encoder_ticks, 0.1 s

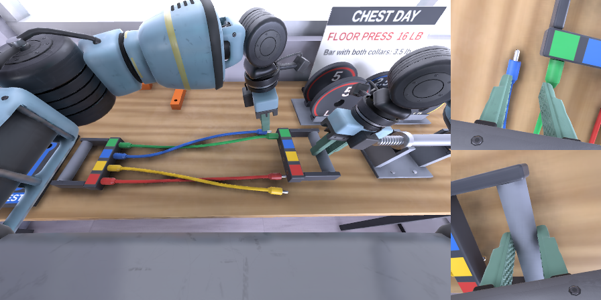R joints 136 65 -100 125 100 -78 57, 428 -254 54, 0 19 -98, 2 -98 -19, 26. L joints 127 2 -88 79 97 -79 -13, 513 -111 76, 0 -25 -97, -100 -1 0, 32. Torso joints 302. Base. Head 0 57. Camera 216 0 389, 54 0 -84, 0 -100 0
3596,2793,909,3470,3191,1156,2702,26,3498,2070,1049,2942,3147,1151,1902,32,302,0,0,2048,2047,2700

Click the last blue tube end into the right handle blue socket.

3598,2795,911,3471,3195,1156,2701,1,3488,2076,1044,2915,3147,1159,1860,32,301,0,0,2048,2046,2699
